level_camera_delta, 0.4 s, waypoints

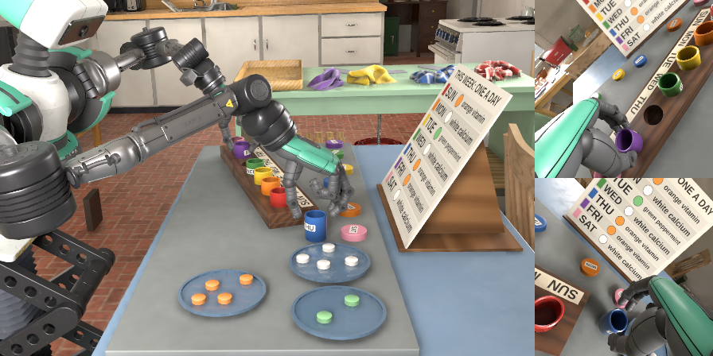R 64 370 890, 0 100 0, 99 0 14, 43, tips 15 18 125, 24 76 125, 6 75 125, -10 41 66, -22 40 59. L -70 370 1267, 0 100 2, -99 0 12, 30, tips 15 -25 125, 23 -70 125, 6 -69 125, -10 -43 56, -22 -42 51. Base. Camera 434, -1 33 94, 100 3 0

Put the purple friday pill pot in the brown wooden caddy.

R500515500500500500487t499507500i500494500m500492500r500500500l500500500 L501504501500500500506t500503500i500496500m500496500r500500500l500500500 B500500500
